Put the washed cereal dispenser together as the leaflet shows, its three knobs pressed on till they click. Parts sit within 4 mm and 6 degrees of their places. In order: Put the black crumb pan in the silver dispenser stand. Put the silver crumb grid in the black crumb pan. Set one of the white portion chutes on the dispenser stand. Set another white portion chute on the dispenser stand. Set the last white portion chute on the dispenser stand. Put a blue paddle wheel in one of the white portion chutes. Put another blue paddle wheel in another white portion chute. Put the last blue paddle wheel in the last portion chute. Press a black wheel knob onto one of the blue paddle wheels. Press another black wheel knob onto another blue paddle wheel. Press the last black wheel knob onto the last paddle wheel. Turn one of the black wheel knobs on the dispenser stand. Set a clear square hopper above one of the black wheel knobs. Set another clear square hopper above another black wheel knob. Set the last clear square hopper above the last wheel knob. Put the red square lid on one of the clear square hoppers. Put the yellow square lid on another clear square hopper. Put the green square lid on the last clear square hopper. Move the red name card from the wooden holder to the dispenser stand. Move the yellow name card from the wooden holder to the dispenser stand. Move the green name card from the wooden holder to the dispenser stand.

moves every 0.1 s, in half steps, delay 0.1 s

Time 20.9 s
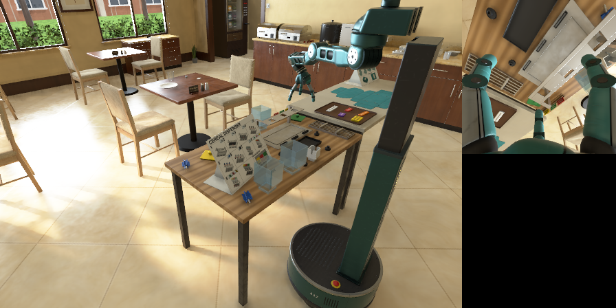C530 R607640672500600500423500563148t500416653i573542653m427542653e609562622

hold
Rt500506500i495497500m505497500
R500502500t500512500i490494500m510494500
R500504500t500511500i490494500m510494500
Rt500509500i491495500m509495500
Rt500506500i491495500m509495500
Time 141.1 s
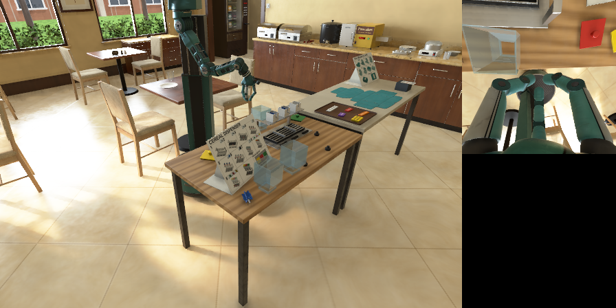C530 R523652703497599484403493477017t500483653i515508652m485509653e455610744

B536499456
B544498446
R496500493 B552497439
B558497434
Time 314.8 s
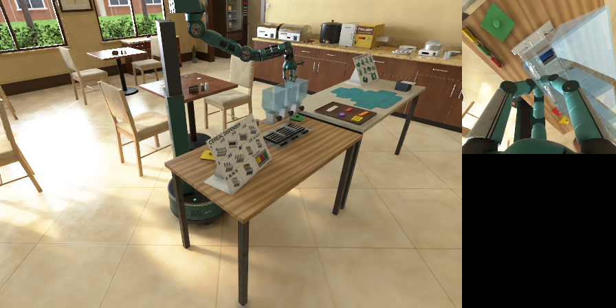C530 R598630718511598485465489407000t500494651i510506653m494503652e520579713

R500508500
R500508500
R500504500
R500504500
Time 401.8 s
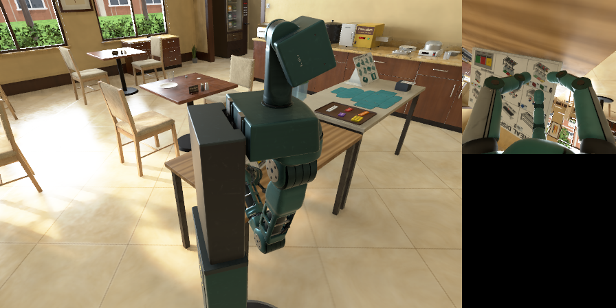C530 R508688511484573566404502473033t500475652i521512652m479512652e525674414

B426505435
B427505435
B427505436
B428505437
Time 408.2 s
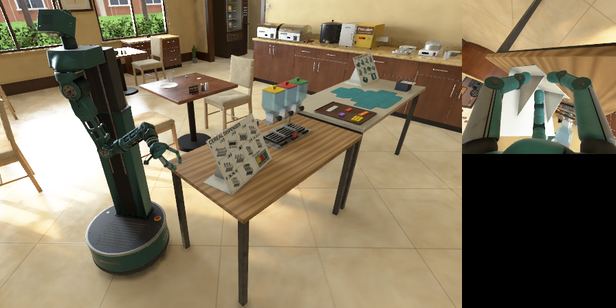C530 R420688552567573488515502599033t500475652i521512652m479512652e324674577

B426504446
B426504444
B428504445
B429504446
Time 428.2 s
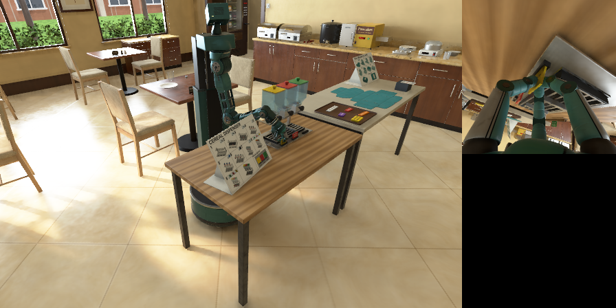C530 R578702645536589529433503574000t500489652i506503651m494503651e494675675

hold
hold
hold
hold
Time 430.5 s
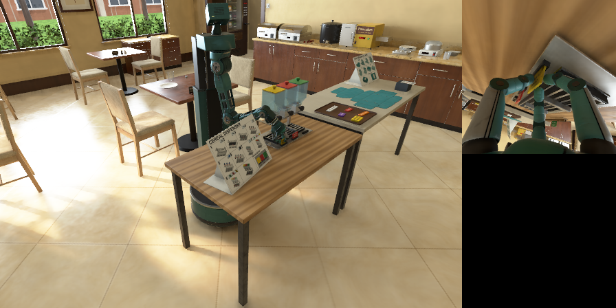C530 R578702645536589529433503574019t500482652i515509652m484509652e494675675

R505450497503500501500
R512438493507500500500
R530424484517498501500
R550412475526496501500
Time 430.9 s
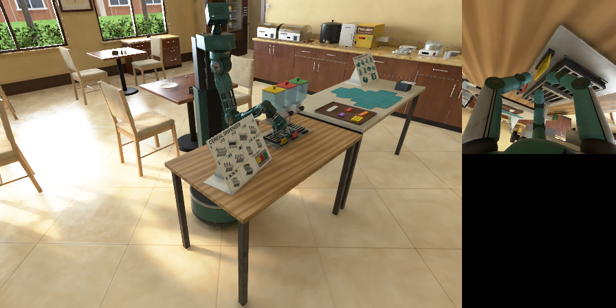C530 R579692644536588531433501574031t500476652i520512652m479512652e499673671

R566402470532496499500
R571398471536496497500
R576396475536500497500
R578396479533502497500
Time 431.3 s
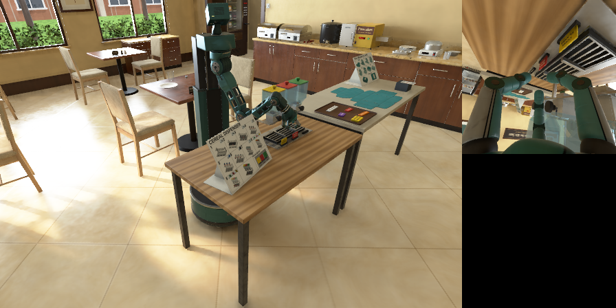C530 R592671639535578552431485570032t500476652i521512652m479512652e518662654

R577396481528504497500
R578398486527506498500
R580398489527508498500
R580398494525510499500
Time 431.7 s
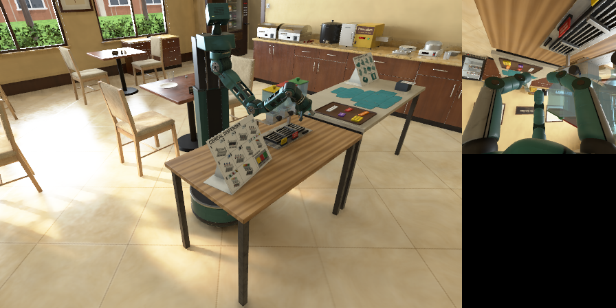C530 R610647635538563568432470567032t500476652i521512652m479512652e533643641

R580398501521512499500
R581398507519514500500
R581398514517518501500
R581400521515520502500
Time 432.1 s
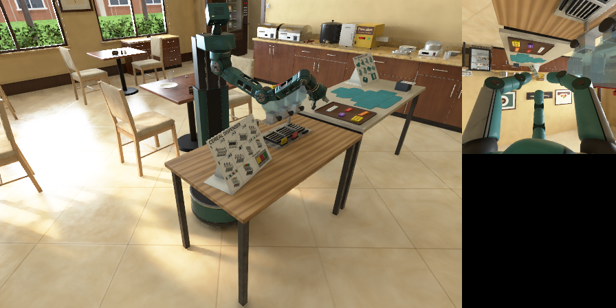C530 R628624635544550575437458565032t500476652i521512652m479512652e545621637

R579402530513524506500
R577402538511530507500
R574406549508536509500
R572410562509540511500
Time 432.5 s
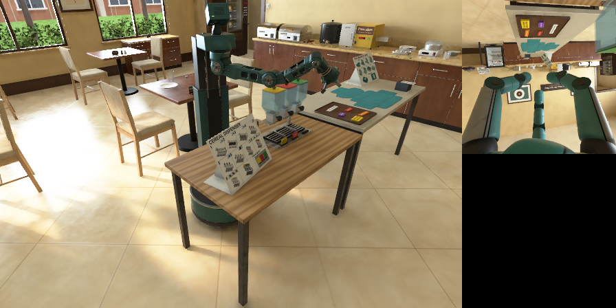C530 R646602641555544571451448570032t500476652i521512652m479512652e554598641

R567418576510546513500
R558426589508552514500
R546440600510556513500
R535456609513560511500
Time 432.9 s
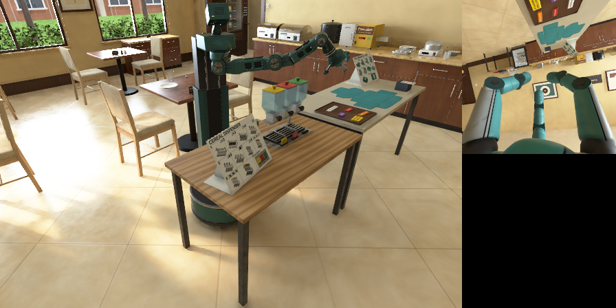C530 R661584656572546553482439577032t500476652i521512652m479512652e561578658

R521474613519562508500
R510488613521562504500
R500506612524560502500
R488518612528558500500
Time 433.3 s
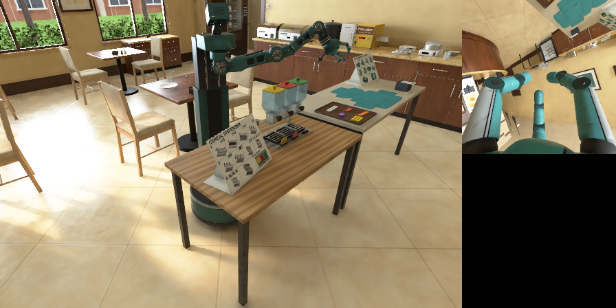C530 R667577680586545522520429568032t500476652i521512652m479512652e564573681

R478532611532554495500
R471540611535552493500
R464552608540550492500
R458560605543548490500
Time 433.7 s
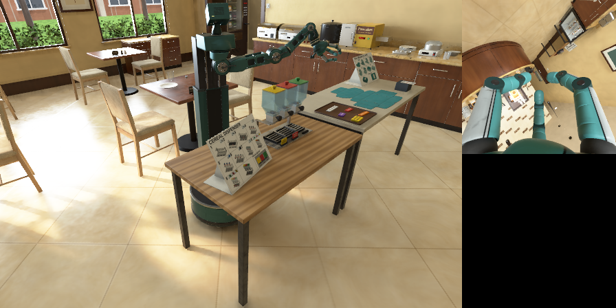C530 R663584704591541494540416536032t500476652i521512652m479512652e563581702

R453570601545544489500
R450574595546540491500
R446578589549536492500
R442582582551534495500
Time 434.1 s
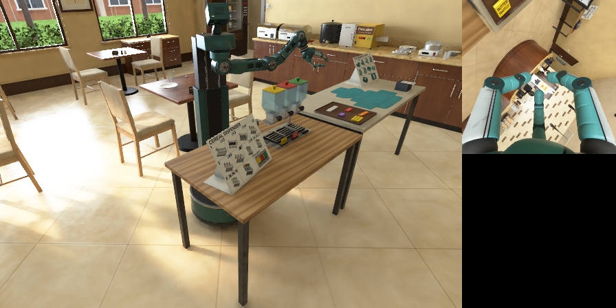C530 R653598727589539477538408492032t500476652i521512652m479512652e559598718

R438586575552534497500
R437588570553532499500
R437592566555530502500
R437594559556530504500
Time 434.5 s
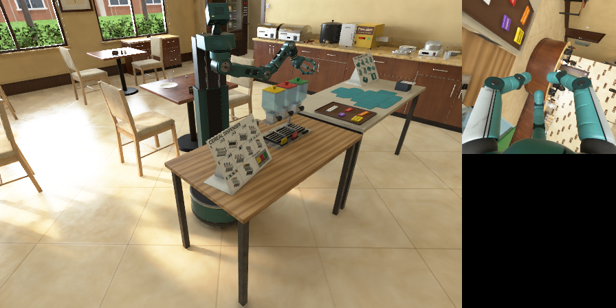C530 R639618744584547471528419449032t500476652i521512652m479512652e551616725

R438594552556528508500
R436594548556526511500
R438594540555526514500
R438594537555526518500
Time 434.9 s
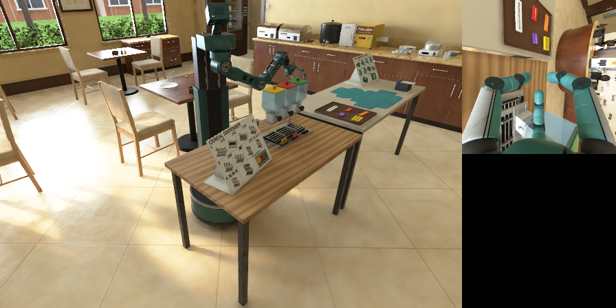C530 R625639757575562477516449415032t500476652i521512652m479512652e541634726

R441592531555526521500
R443592525556524523500
R445592521555522525500
R448592518553520529500
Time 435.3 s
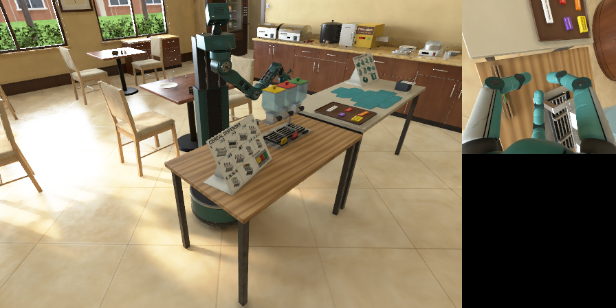C530 R611660765561579493502491400032t500476652i521512652m479512652e531649719

R449592512552520532500
R453592507549518531500
R462586502542512526500
R472576500533508520500
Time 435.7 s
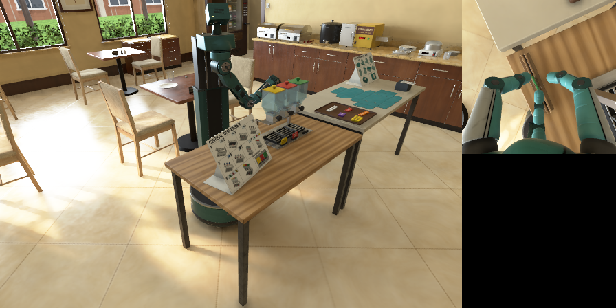C530 R600681769542589519484528405032t500476652i521512652m479512652e521661709

R486560499519504512500
R496542500
R498522501
R500508500500500500500
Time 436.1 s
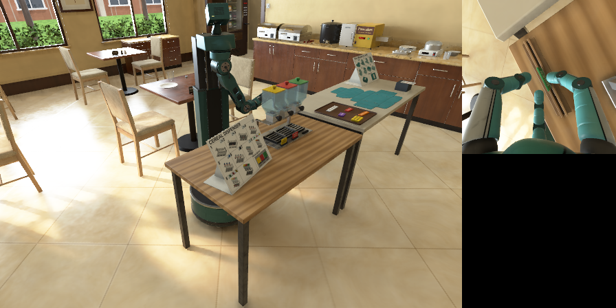C530 R596694769534588532477541412032t500476652i521512652m479512652e516666704

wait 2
R500500500
hold
Rt500502500i499499500m502499500
R497508499499500498500t500504500i497498500m504498500
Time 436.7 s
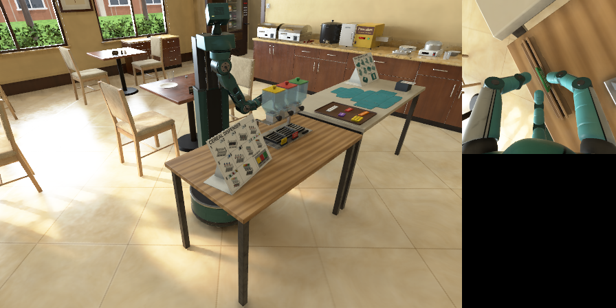C530 R596695769534588532477541412032t500476652i521512652m479512652e516666704

R496516498496500498500t500504500
R497526499t500504500i497498500m504498500
R500530500499500498500t500504500i497498500m504498500
R500526500t500504500i497498500m504498500
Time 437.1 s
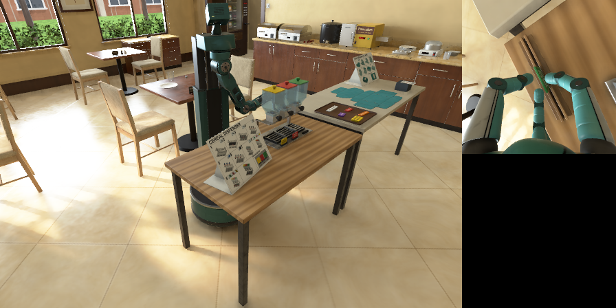C530 R595699769535589530477540411024t500480652i518510652m482510652e515667703

R500518500t500504500i496498500m504498500
R500508500t500504500i496498500m504498500
Rt500504500i496498500m504498500
Rt500504500i496498500m504498500
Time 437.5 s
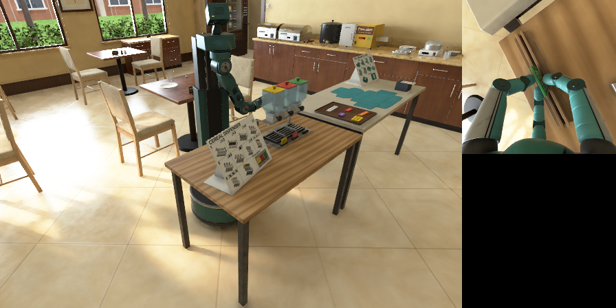C530 R595703769536588530478540411014t500485652i514508652m487508652e514667703

Rt500504500i496498500m504498500
Rt500504500i496498500m504498500
Rt500499500i501500500m505497500
Rt500499500m505497500
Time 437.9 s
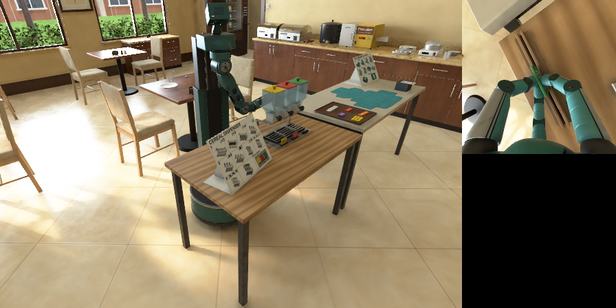C530 R595703769536588530478540411006t500490653i511506653m491505653e514667703

Rt500505498i493496497m506497497
Rt500515493i481489489m516491488
Rt500522487i471483479m525486478
Rt500522486i470482476m527484476
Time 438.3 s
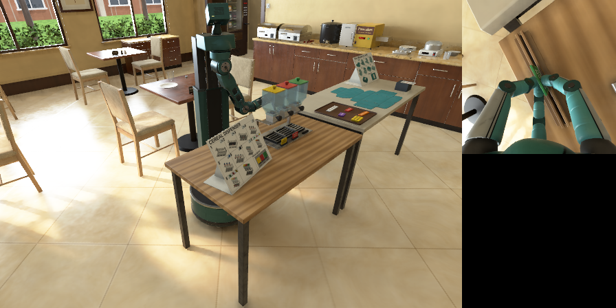C530 R595703769536588530478540411001t500493651i510506653m494503652e514667703

Rt500521486
hold
hold
R500484500
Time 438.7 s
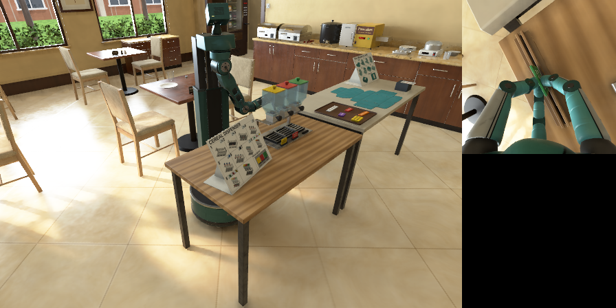C530 R595703769536588530478540411000t500494651i510506652m494503652e514667703

R499468498
R495456496
R488452491
R468462475
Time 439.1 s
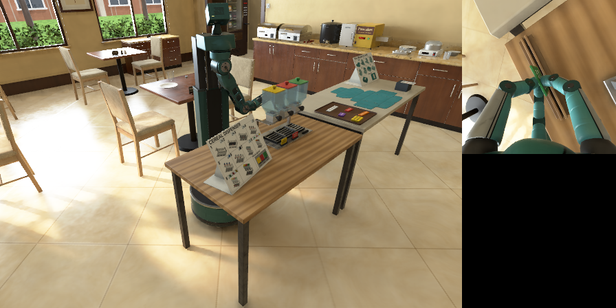C530 R594695769536588530478540411000t500494651i510506652m494503652e514667703

R445478459
R422486440500498500500
R407488427
R406486428
